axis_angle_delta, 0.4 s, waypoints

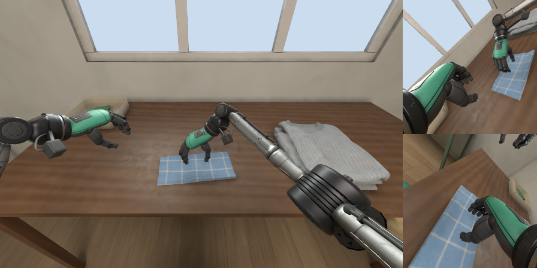R 576 18 850, 0 0 -100, -9 100 0, 60, tips 15 9 124, 21 84 125, 4 84 126, -12 85 122, -28 87 109. L 522 244 1005, 35 -24 -91, -74 52 -42, 35, tips 15 -22 125, 21 -72 125, 4 -72 125, -12 -73 121, -28 -74 109. Base. Head 0 32. Camera 138 0 1323, 78 0 -62, 0 -100 0

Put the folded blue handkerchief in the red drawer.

right position: 0.4 0.1 -3.7; rotation: 0.00 0.01 -1.00 0.5; gripper: 6.0; thumb: 0.0 0.0 0.0; index: 0.0 0.0 0.0; middle: 0.0 0.0 0.0; ring: 0.0 0.0 0.0
left position: 0.0 0.0 0.0; rotation: 0.42 0.55 -0.72 0.2; gripper: 3.6; thumb: 0.0 0.1 0.0; index: 0.0 -0.1 0.0; middle: 0.1 0.0 0.1; ring: 0.0 0.0 0.0; little: 0.0 0.0 0.0
